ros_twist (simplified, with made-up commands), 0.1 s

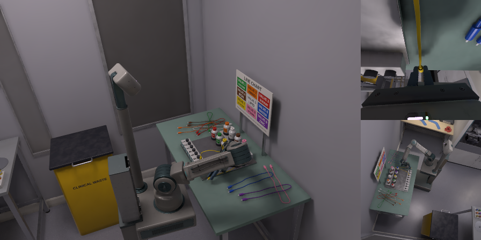R 352 185 50, -64 -13 -76, 24 -97 -4, 13. Base. Camera -50 -1080 1295, 16 83 -53, 97 -24 -9

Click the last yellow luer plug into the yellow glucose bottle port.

twist: {linear: {x: 0.037, y: 0.049, z: 0.147}, angular: {x: 0.39, y: -0.64, z: -0.17}}
gripper: {position: 0.000}
cmd_vel: {linear: {x: 0.000, y: 0.000}, angular: {z: 0.00}}
